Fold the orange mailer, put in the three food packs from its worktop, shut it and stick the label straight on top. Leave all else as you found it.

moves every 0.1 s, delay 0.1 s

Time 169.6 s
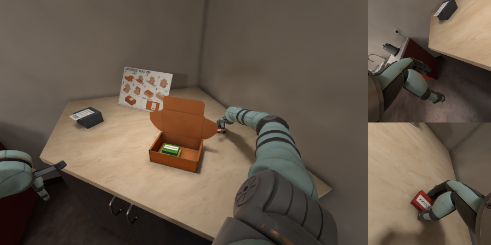C534 R562633433500600500493500600035t513514605i518562605m503562605e571563341 L393606311500600500582500442064t513499605i518423605m503422605e391569226 E452532

R501458487500501500500
R503462476500502500500
R506470463500502500500
R507477453500503500500
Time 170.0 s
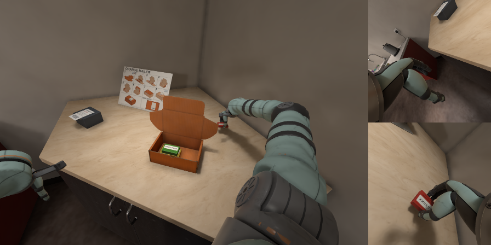C534 R562619427500600500494500600035t512514605i518562606m503562606e578547336 L393606311500600500581500442064t513499605i518423605m503422605e391569225 E452532

R507481450500504501500
R507482449499504501500e492446479
R505483449499504500500e487451478
R502484447499504500500e493461475
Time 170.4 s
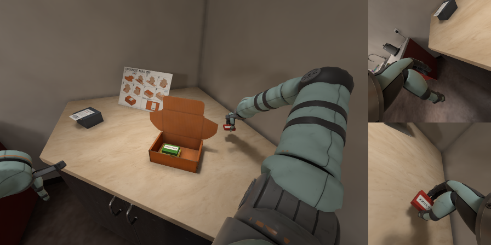C534 R566610408500600501500499600035t512514605i518562606m503562606e578520327 L393606311500600500582500442064t513499605i518422605m503422605e391569225 E452532

R497487446499504500500
R493488446499504501500
R489491447499503501500
R484493449499503500500
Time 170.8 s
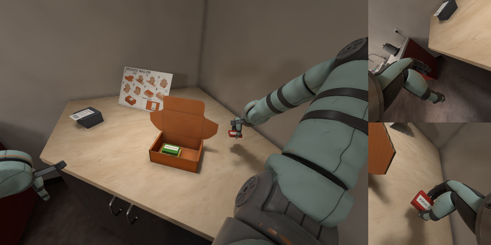C534 R565604385500600501506499600035t512514605i518562606m503562606e580506313 L393606311500600500582500442064t513499605i518422605m503422605e391569225 E452532

R479493451499504500500
R476494456499504500500
R477496470499503500500
R480498484499502500500
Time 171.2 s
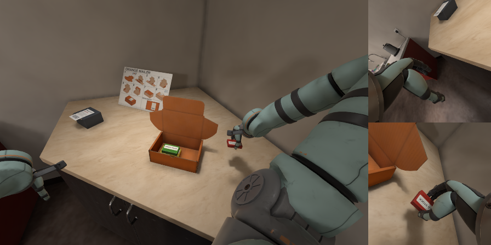C534 R556602365500600501512499599035t512514605i518562606m503562606e583502302 L393606311500600500582500442064t513499605i518423605m503422605e391569226 E452532

R482499490499502500500
R484497491500502500500e494498506
R484496492e470482511
R471498495500502501500e461483522
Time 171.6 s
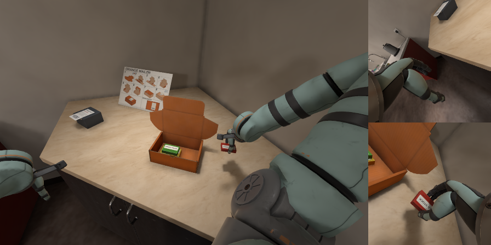C534 R548601360500600500515500599035t512514605i518562606m503562606e581501303 L393606311500600500582500442064t513499605i518423605m503422605e391569226 E452532

R455501500500503501500e484509532
R450501507500504500500e504530538
R451501512500504500500
R455502515500503501500
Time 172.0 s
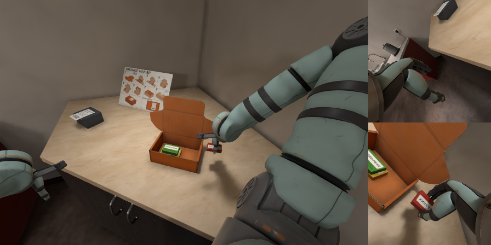C534 R532601361501600500520500598035t512514605i518562606m503562606e574503316 L393606311500600500582500442064t513499605i518422605m503422605e391569226 E452532

R461503517500502501500
R466503520501503501500e516604539
R469504523501503501500
R475504517
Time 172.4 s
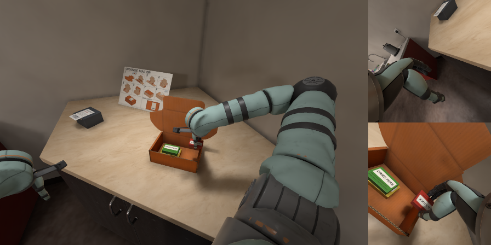C534 R514604368500600499525501597035t512514605i518562606m503562606e579536334 L393606311500600500581500442064t513499605i518422605m503422605e391569225 E452532

R487501507
R496498500
hold
hold
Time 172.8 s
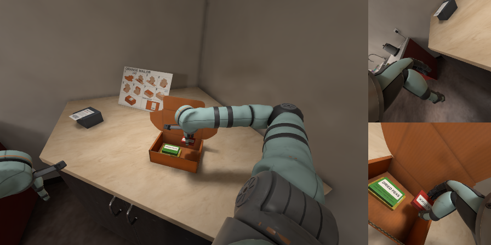C534 R508605373500600499526501597035t512514605i518562606m503562606e576552339 L393606311500600500581500442064t513499605i518422605m503422605e391569225 E452532

hold
hold
hold
R501514500
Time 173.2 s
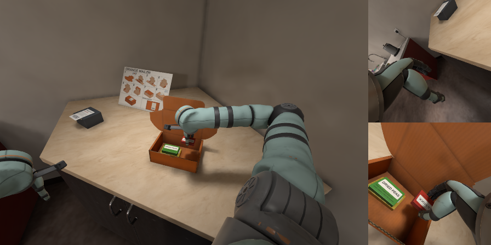C534 R507605373500600500526500597035t512514605i518562606m503562606e575552339 L393606311500600500582500442064t513499605i518422605m503422605e391569226 E452532

R503531502
R502537501
R501537499
R501535498
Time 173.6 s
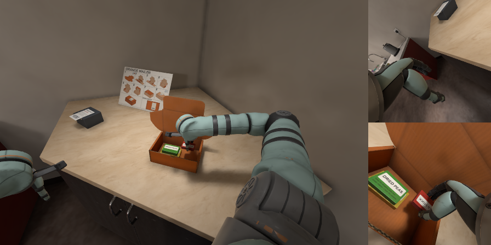C534 R508617374500600499526501597035t512514605i518562606m503562606e575559339 L393606311500600500582500442064t513499605i518422605m503422605e391569226 E452532

R500531498
R500522498
R500512499
R500505499
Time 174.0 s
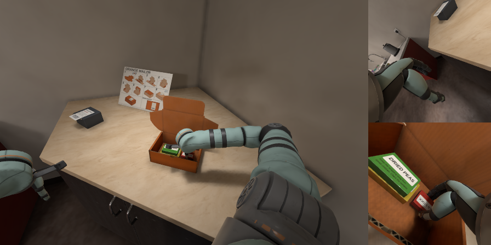C534 R508631374500600499526501597035t512514605i518562606m503562606e574570338 L393606311500600500581500442064t513499605i518422605m503422605e391569225 E452532

hold
hold
hold
Rt501506499i499496499m500497499 L504479495506501501500t500495500i500505500m500506500
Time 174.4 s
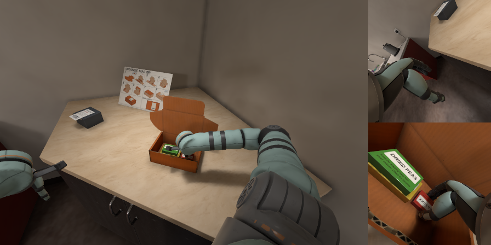C534 R508633374500600500526500597035t512514605i518562606m503562606e574571338 L393606311500600500582500442064t513499605i518422605m503422605e391569225 E452532

Rt500499500i500499500m500499500 L507459492511502501500t500490500i500510500m500511500
Ri500501500m500501500 L507453491512503502500t500489500i500511500m500512500
R501494498t500499500i500502500m500502500 L508453491512503502500t500489500i500510500m500505500
R500478498t500499500i500503500m500503500 L508453491513502501500t500497500i500505500m500505500
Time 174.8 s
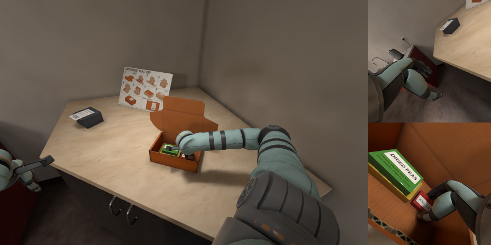C534 R508632374500600500526500597039t512512605i518563606m503563606e574570338 L396587309497598517579513440042t513488605i518434606m503434605e387563220 E452532

R500460499t500498500i500503500m500503500 L508454492513503501500t500497500i500503500
R500451499t500493500i500509500m500509500 L508454492512503502500t500500499m500501500
R500450498t500494500 L508454491512502502500t500495499i500505499m500501499
R500451498t500496500 L508454491513502501500t500498500i500501500m500501500
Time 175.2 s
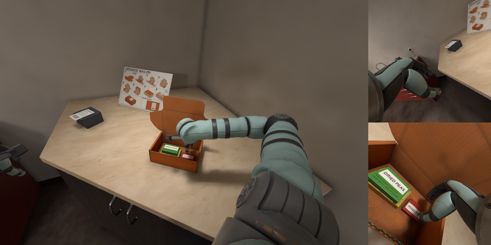C534 R508616374500600500526500597049t512508605i518569606m503569606e575560339 L399570307496594534576525440037t513486604i518437606m503436605e384559216 E452532

R500454499 L507458492512503501500t500498500i500502500m500502500
R500471499 L504474495507502501500i500498500m500501500
L501491497
R500498499
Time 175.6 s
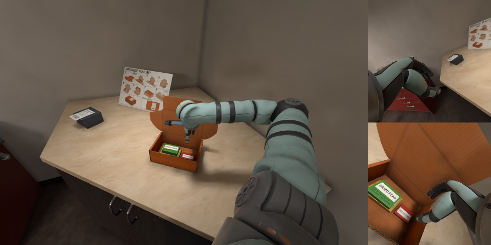C534 R508601374500600500526500597055t512505605i518573606m503573606e576548339 L402556305496588547574534442033t513483604i518438605m503438605e383554213 E452532

Lt500501500
hold
hold
R501498498
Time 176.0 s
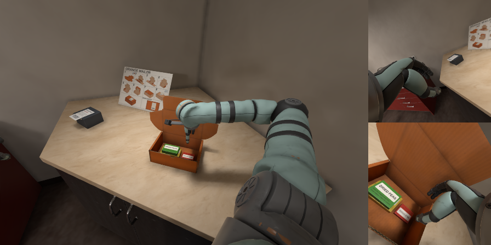C534 R508601374500600500526500597055t512505605i518573606m503573606e576547338 L402556305496588547574534442034t513484604i518437605m503438605e383554213 E452532

R501499498 L500499497
Re501504500
hold
hold
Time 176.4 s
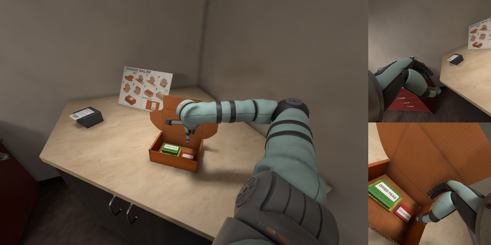C534 R509600374500600500526500597055t512505605i518573606m503573606e576547338 L402555304496588546574534442034t513484604i518437605m503438605e383553213 E452532

L500497498
B500501497
B502504487
B505508474
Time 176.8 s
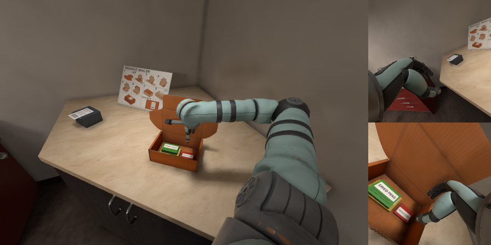C534 R509600374500600500526500597055t512505605i518573606m503573606e576547338 L402555304496588546574534442034t513484604i518437605m503438605e383553212 E452532

L499499498 B507512460
B509515448
B511518439
B512520433
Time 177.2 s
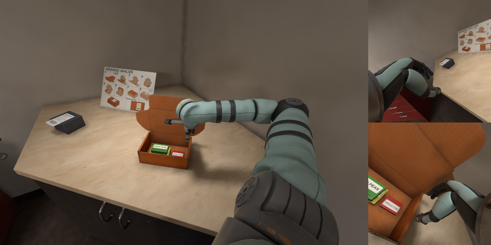C534 R508600374500600500526500597055t512505605i518573606m503573606e574547340 L402555304496588547574534442034t513484604i518437605m503438605e384553210 E452532

B512521429
B512521428
B512520430
R501498499 B512519435
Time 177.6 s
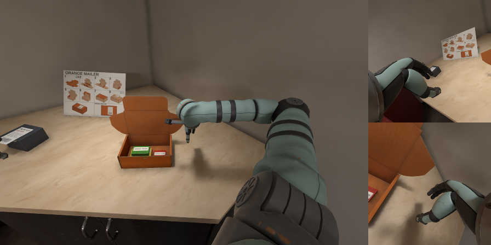C534 R509600374500600500526500597055t512505605i518573606m503573606e576547339 L402555304496588547574534442034t513484604i518437605m503438605e383553213 E452532

B510517443
B508514453
B506511465
B504507478
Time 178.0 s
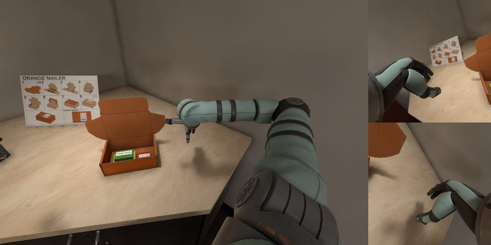C534 R509600374500600500526500597055t512505605i518573606m503573606e576547339 L402555304496588546574534442034t513484604i518437605m503438605e384553212 E452532

B502503490
B502502491
B504506482
B508511468
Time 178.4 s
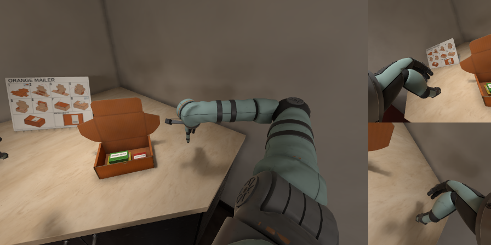C534 R509600374500600500526500597055t512505605i518573606m503573606e575547339 L402554304496588547574534442034t513484604i518437605m503438605e383553212 E452532

B512515456
B515519445
B517522437
B518523431
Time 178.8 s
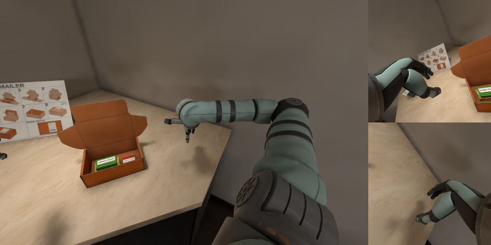C534 R508600374500600500526500597055t512505605i518573606m503573606e576547339 L402555304496588547574534442034t513484604i518437605m503438605e383553213 E452532

B519524428
B520525427
B520524428
B518522431
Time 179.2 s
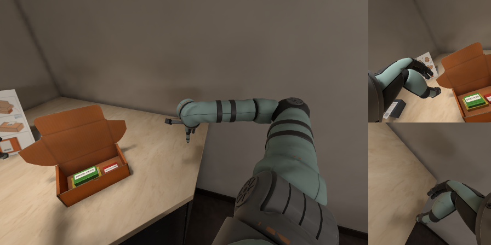C534 R509600374500600500526500597055t512505605i518573606m503573606e574547341 L402555304496588546574534442034t513484604i518437605m503438605e385553210 E452532

B516521438
B514518447
B512515457
B508511469
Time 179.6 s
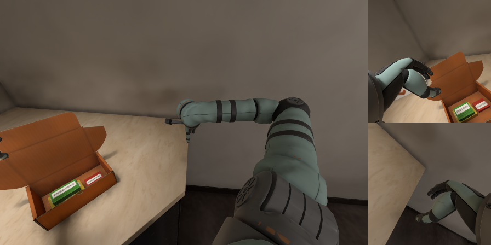C534 R509600374500600500526500597055t512505605i518573606m503573606e576547340 L402555304496588547574534442034t513484604i518437605m503438605e385553211 E452532

B505506481
hold
hold
hold
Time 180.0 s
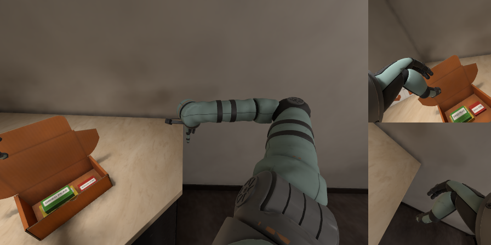C534 R509600374500600500526500597055t512505605i518573606m503573606e577546338 L402555304496588547574534442034t513484604i518437605m503438605e383553213 E452532

hold
hold
hold
hold
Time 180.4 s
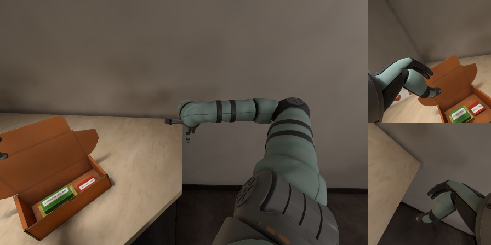C534 R509600374500600500526500597055t512505605i518573606m503573606e576547338 L402555304496588547574534442034t513484604i518437605m503438605e383553213 E452532

hold
hold
E504501
E523506
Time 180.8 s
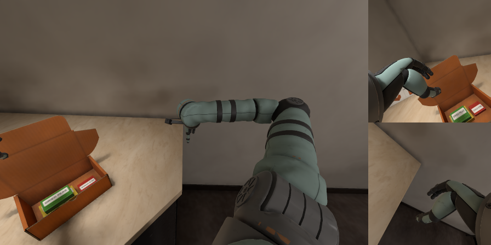C534 R509600374500600500526500597055t512505605i518573606m503573606e576547338 L402555304496588546574534442034t513484604i518437605m503438605e383553213 E452532

E553514
E587522
E613529
E625532
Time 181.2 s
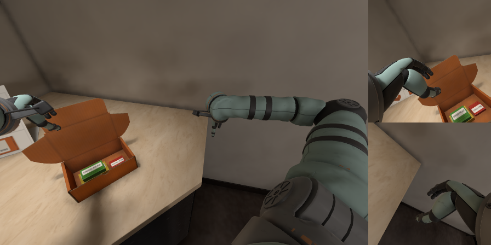C539 R545598368500600500549500587055t512505605i518573606m503573606e601545316 L424553327508588546558534426034t513484604i518437605m503438605e383551243 E466536

E621532
E602527
E570518
hold
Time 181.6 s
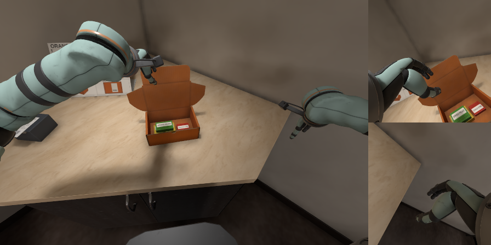C547 R606595330500600500585500553055t512505605i518573606m503573606e630542258 L480550352529588537515534407034t513484604i518437605m503438605e403549299 E495544

hold
hold
hold
hold
hold
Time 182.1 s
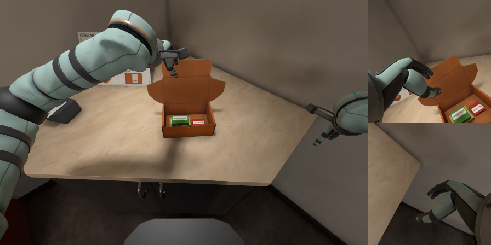C548 R614595321500600500589500545055t512505605i518573606m503573606e632542246 L491550354532588534507534406034t513484604i518437605m503438605e410548307 E500545

R497498501500499501500i500501500m500499500 L499499502
R488497512501495506500t500506500i500495500m500495500 L502499519
R478496523503491512500t500511500i500490500 L505498538499500500500
R474496529503490514500m500495500 L507498546
R473495530503490515500t500504500i500495500m500494500 L507499547
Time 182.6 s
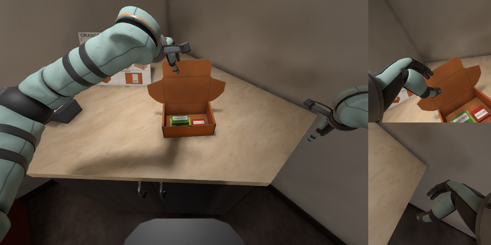C548 R609594327490600501585508552046t512510605i518568606m503569606e632547250 L492550363532589533506533406034t513484604i518437605m503438605e414549309 E500545

R472495530504489515500t500499500m500499500 L507499547500500499500
R472495529504489515500t501504499i500495499m500497499 L506498543
R473495528504489515500t500501500i500499500m500498500 L502498525
R472495529504489515500t500503500i500498500m500498500e486528524 L499498507
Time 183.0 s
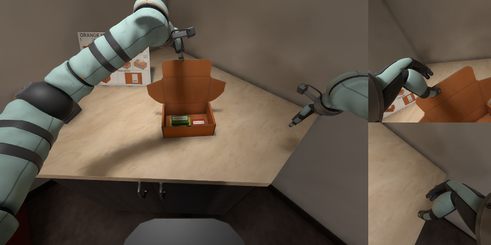C548 R596593340468595502572523565036t513515605i518562605m503565605e629558258 L496550383532589532506531405034t513484604i518437605m503438605e424548311 E500545

R472495529504489515500t500499500i500502500e483528526
R472496529504490515500
R472497530504490515500t500499500 L499498499500500500500
R472496530504489515500
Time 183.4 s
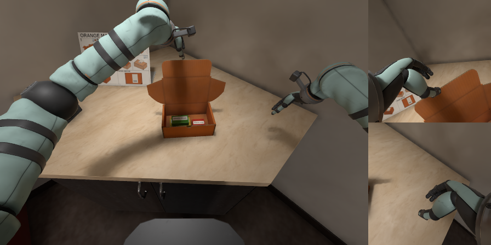C548 R584591353447585499554534577034t513516604i518562605m503563605e623568269 L496550385532589532506532406034t513484604i518437605m503438605e425548311 E500545

R473496530504489514500
R473497530504490514500
R472497530504490515500
R472496530504490515500
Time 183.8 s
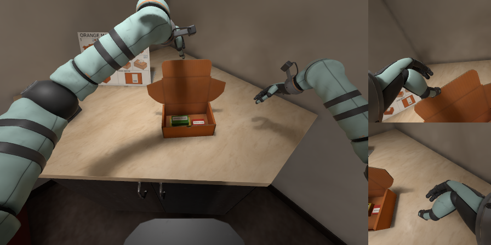C548 R571590367430571492531540586035t513516604i518563605m503563605e612574281 L496550385532589532506532405034t513484604i518437605m503438605e425548311 E500545

R472496530504490515500
R472497530504490515500
R472497531504490514500
R474497528503491513500
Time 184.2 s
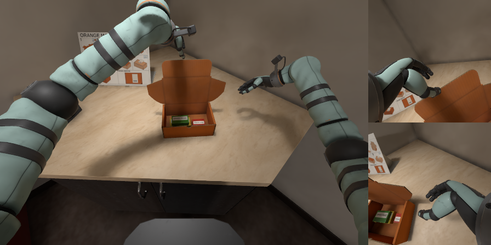C548 R559588380418554483507540591035t513516604i518563605m503563605e597575294 L496550385532589532506532405034t513484604i518437605m503438605e425548311 E500545

R482498516502495508500
hold
hold
L500498497
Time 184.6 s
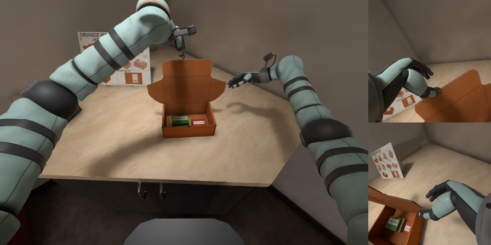C548 R551588388413544476494538592035t513516604i518563605m503563605e586569303 L496550385532589532506532405034t513484604i518437605m503438605e426548311 E500545

hold
R499498498500500500500
L499499500
hold
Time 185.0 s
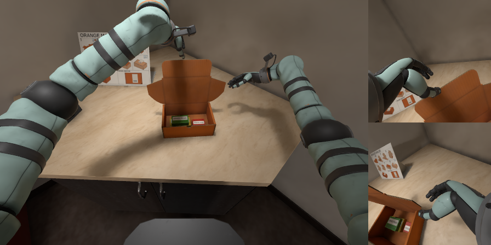C548 R551588388413544477494538592035t513516604i518563605m503563605e585569303 L496550385532589532506532405034t513484604i518437605m503438605e425548311 E500545

R499498498 L500498499
hold
hold
hold
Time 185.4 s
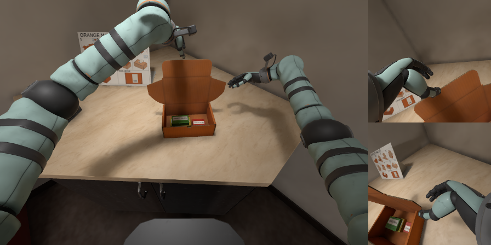C548 R551588388413544476494538592035t513516604i518563605m503563605e586569303 L496550385532589532506532405034t513484604i518437605m503438605e426548311 E500545

L499509498t500496500i500504500m500504500
L499520498
L499523498t500496500i500504500m500504500
L499522498t500496500i500504500m500504500
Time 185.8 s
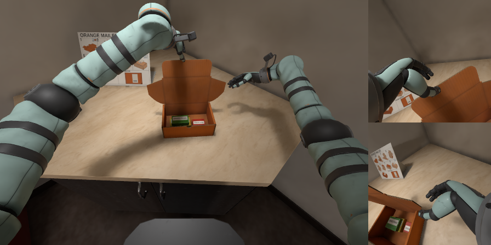C548 R551588388413544476494538592035t513516604i518563605m503563605e585569303 L496555385532589532506532405029t513482604i518440605m503441605e425551311 E500545

L499513498i500504500m500504500
Lt500497500i500504500m500504500
L499499498t500497500i500504500m500504500
Lt499496500i500504500m500504500
